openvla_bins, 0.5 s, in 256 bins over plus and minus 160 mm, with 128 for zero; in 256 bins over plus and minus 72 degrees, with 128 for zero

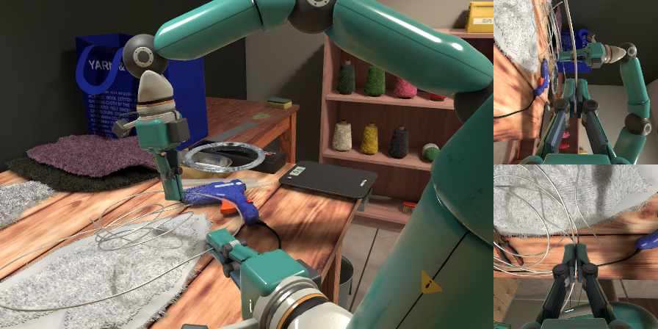R -129 48 726, 15 96 25, 44 -29 85, 1. L -31 95 487, -52 -30 80, -2 -93 -37, 1. Camera 446, -2 -93 -37

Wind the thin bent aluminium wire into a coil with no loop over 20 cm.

107 142 99 126 55 105 0 142 126 130 128 128 128 0
